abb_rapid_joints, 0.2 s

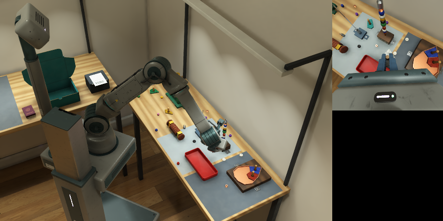R joints 58 42 -28 103 -110 -58 -130, 290 -505 126, 59 0 -81, 0 -100 0, 9. Torso joints 553. Base. Camera -909 -839 1417, 67 34 -66, 45 -89 0
MoveAbsJ [58.4,41.8,-27.8,102.9,-109.6,-58.2,-129.6], vmax, fine, tool0;
g_MoveTo 8.6;
Set_torso [552.9];
Set_base [0.0,0.0,0.0];

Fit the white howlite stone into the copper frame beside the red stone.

MoveAbsJ [63.7,50.0,-27.1,88.3,-115.0,-67.3,-131.2], vmax, fine, tool0;
g_MoveTo 0.1;
Set_base [0.2,0.0,0.0];
